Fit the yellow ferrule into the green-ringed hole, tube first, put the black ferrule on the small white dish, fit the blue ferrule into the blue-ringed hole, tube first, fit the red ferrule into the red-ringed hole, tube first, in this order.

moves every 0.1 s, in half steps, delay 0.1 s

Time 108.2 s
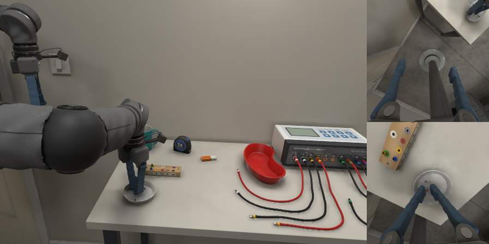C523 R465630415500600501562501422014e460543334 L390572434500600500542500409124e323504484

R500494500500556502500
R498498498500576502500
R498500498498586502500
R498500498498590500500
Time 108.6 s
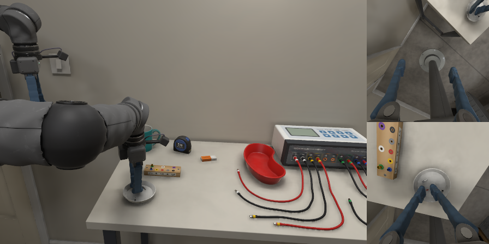C523 R465629414499600501526501403014e460541334 L390572434500600500542500409124e323504484

R500500498498592500500
R498500498500592500500
R498500498500592500500
R498498498500592500500
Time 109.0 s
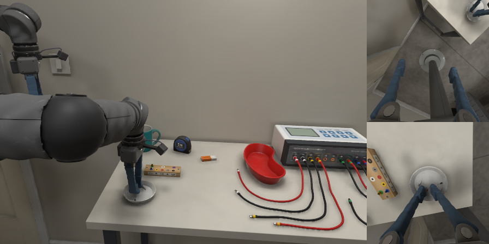C523 R465629414500600501470500405014e460538334 L390572434500600500542500409124e323504484

R500500498498590500500
R500500498498576500500e499480508
R500500500500558500500
R500500500500536500500
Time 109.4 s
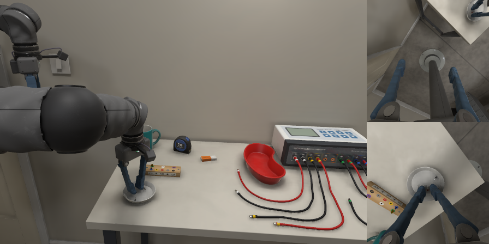C523 R465629414500600500429500429014e460535336 L390572434500600500542500409124e323504484

hold
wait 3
R500500500500500500494
R500502500
R500504500
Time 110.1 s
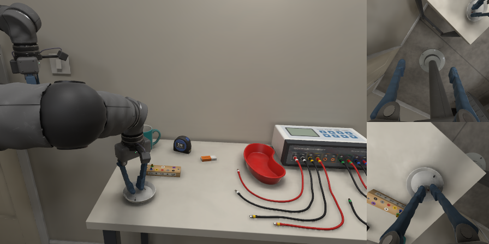C523 R465629414500600500424500435014e460534336 L390572434500600500542500409124e323504484

hold
R500506500
R500506500
R500506500500494500500
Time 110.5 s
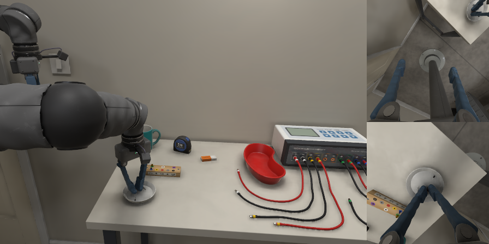C523 R465630414500600500424500435005e460535336 L390572434500600500542500409124e323504484

R500504500500486500500
R500504500500464500500
R500502500500442500500
R500502500502426500500
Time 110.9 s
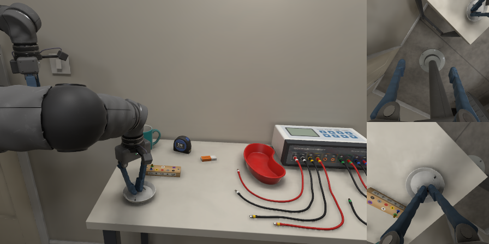C523 R465631414500600500434500425005e460536336 L390572434500600500542500409124e323504484

R498500498502420500500
R498500498500430500500
R498500500500446500500
R500500500500468500500
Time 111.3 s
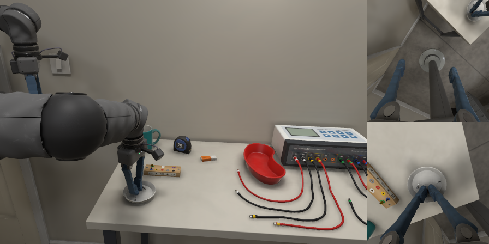C523 R465631413500600500473500404005e460539334 L390572434500600500542500409124e323504484

hold
hold
hold
hold
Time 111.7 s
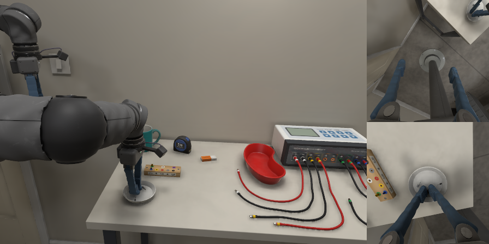C523 R465631414500600500482500402005e460539334 L390572434500600500542500409124e323504484

R500500500500494500500
R500502500500488500500
R500502500500478500500
R500502500500470500500
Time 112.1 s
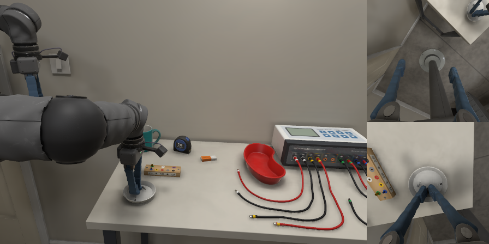C523 R465631414500600501487500401005e460539334 L390572434500600500542500409124e323504484

R500502498500460500500
R500502498500450500500
R500502498500444500500
R498504498500438498500
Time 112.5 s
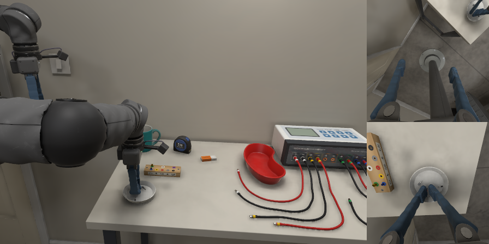C523 R465631413499600501513501401005e460541333 L390572434500600500542500409124e323504484

R500504498500436498500
R499504496500436500500
R500504496498436500500
R501504494498436500500
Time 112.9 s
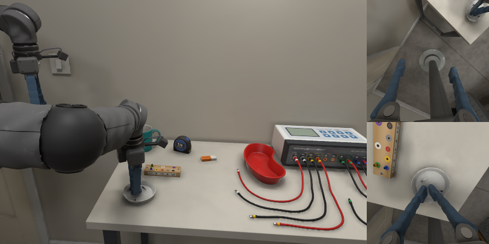C523 R465631413500600501549501413005e460543333 L390572434500600500542500409124e323504484

R501504494500436500500
R503504494500436500500e500504496
R502502496500434500500
R504504497498436500500
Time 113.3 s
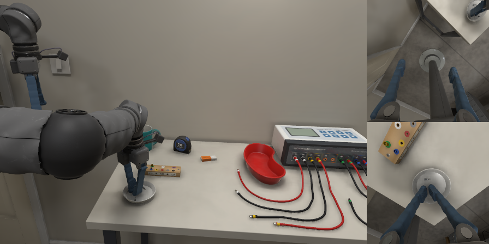C523 R465631413500600501579501439005e460544332 L390572434500600500542500409124e323504484

R504504497500438500500
R504504497500442500500
R502504496500450498500
R502502496500458498500
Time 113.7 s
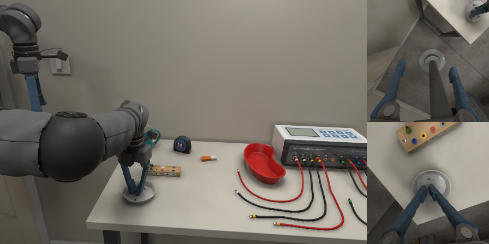C523 R465631412499600501596501472005e460545331 L390572434500600500542500409124e323504484

R502504496500468500500
R504502499500478500500
hold
hold
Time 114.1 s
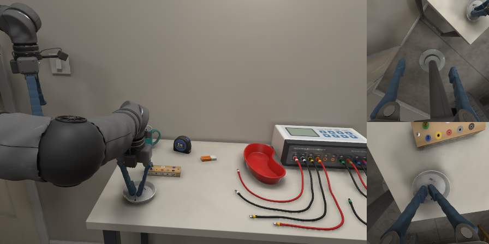C523 R466631412499600500600501490005e460546331 L390572434500600500542500409124e323504484

hold
hold
hold
hold
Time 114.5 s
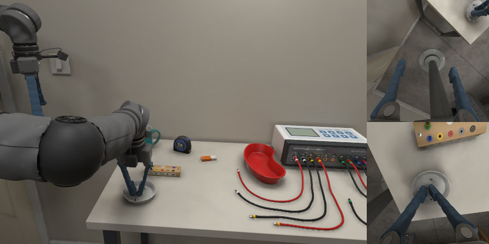C523 R466631412500600500600500491005e460546331 L390572434500600500542500409124e323504484

hold
R500500500500494500500
R500500500500486500500
R502500502500476500500
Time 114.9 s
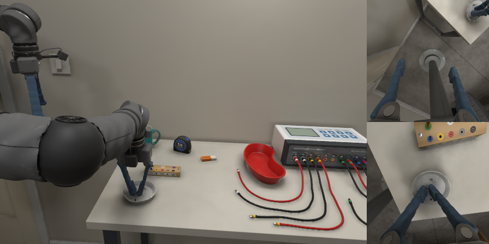C523 R466631412500600500600500495005e460546331 L390572434500600500542500409124e323504484

R501500504500466500500
R501500504500454500500
R501500504500446500500
R503500504500438500500
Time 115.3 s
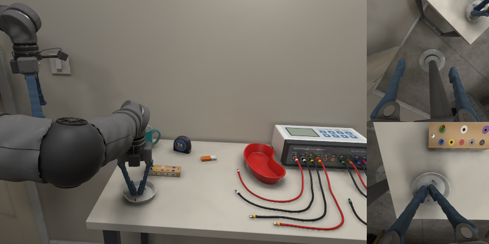C523 R466631413499600500598500520005e459548331 L390572434500600500542500409124e323504484

R503500504500434498500
R503500504500432498500
R502500502500432500500
R502502500500434500500
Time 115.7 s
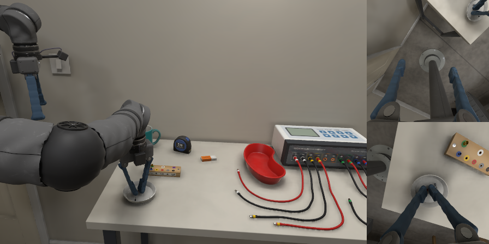C523 R467631413500600500585500553005e459549332 L390572434500600500542500409124e323504484

R502500500500438500500
R502500500500446500500
R502500502500454500500
R502500502500466500500
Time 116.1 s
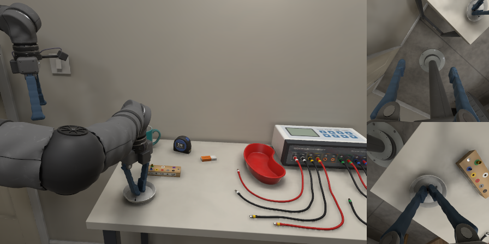C523 R467631413500600500557500582005e459551332 L390572434500600500542500409124e323504484

R500500500500476500500
R500494500
R500490500500494500500
R500488502500490500500
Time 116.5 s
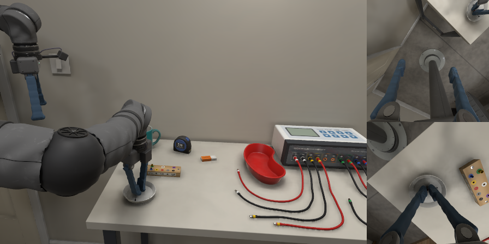C523 R467630414500600500548500588005e459551332 L390572434500600500542500409124e323504484

R500490500500478500507
R498494500500454500500
R496498498500432500500e500502496
R496500498500418500500
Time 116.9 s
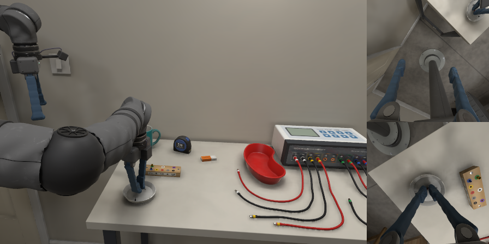C523 R467629414500600500531500595010e459551332 L390572434500600500542500409124e323504484

R496500498502412500500
R496500498502410500500
R496502498500408500500
R496502500500408498500
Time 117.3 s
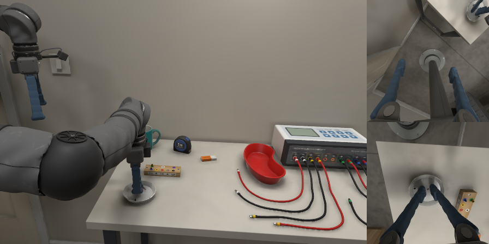C523 R466629413499600500471500596012e458553330 L390572434500600500542500409124e323504484

R496502500500410498500
R496500500500424500500
R498500498500442500500
R498500500500466500500
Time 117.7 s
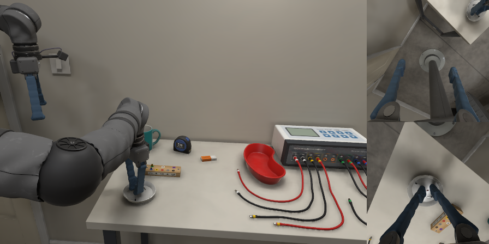C523 R466629413500600500430500571012e458555330 L390572434500600500542500409124e323504484

hold
hold
hold
R504500499500510500500
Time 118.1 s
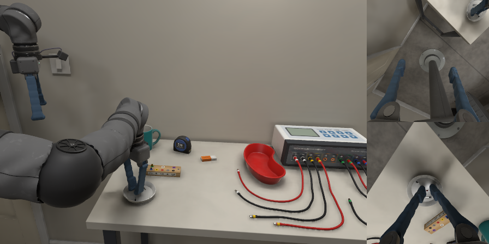C523 R465629413500600500425500566012e458556330 L390572434500600500542500409124e323504484

R506502497500520500500
R509504495498526498500
R507504495498524498500
R504506499498516498500
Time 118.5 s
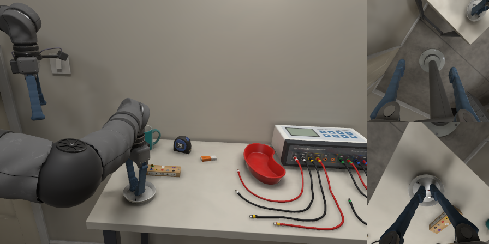C523 R467630412501600499434501575012e458555330 L390572434500600500542500409124e323504484

R502506498
R500506500
R500504500
hold
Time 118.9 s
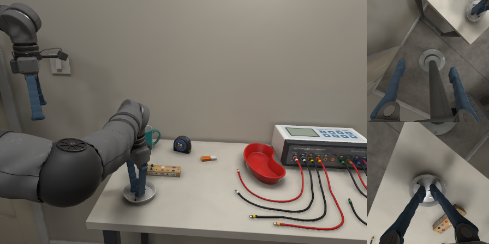C523 R467630412501600499437502578012e458556330 L390572434500600500542500409124e323504484

hold
R498504502
hold
R498502504
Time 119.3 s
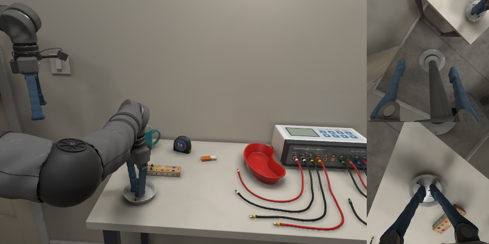C523 R467630412501600499437502578011e458556330 L390572434500600500542500409124e323504484

hold
R498504504
hold
R496504501
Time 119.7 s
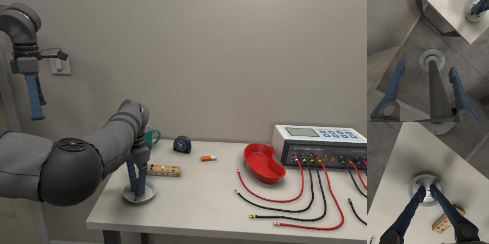C523 R467631413501600499437502578011e458556331 L390572434500600500542500409124e323504484

R496504501
R496504501
hold
R498504502
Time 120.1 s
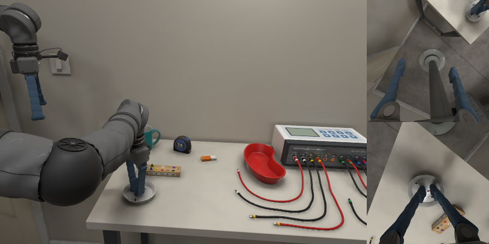C523 R466631413501600499437502578011e458556331 L390572434500600500542500409124e323504484

hold
hold
hold
hold
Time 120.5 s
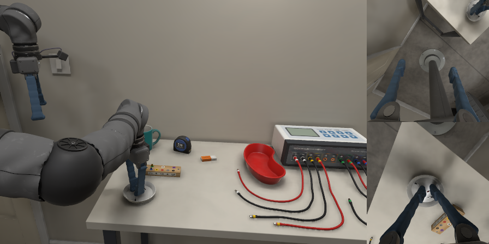C523 R466631413501600499437502578012e458556331 L390572434500600500542500409124e323504484

hold
hold
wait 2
R498502502
hold
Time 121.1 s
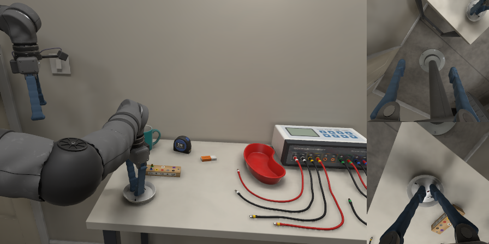C523 R466631413501600499437502578012e458556331 L390572434500600500542500409124e323504484

hold
hold
R500502500
hold
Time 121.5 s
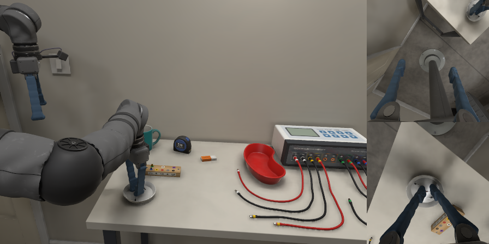C523 R466631413501600499437502578012e458556331 L390572434500600500542500409124e323504484

hold
hold
R500504502
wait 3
R498502500
R498500500
R500498502
R502496502500500502500
R501498506502500502500
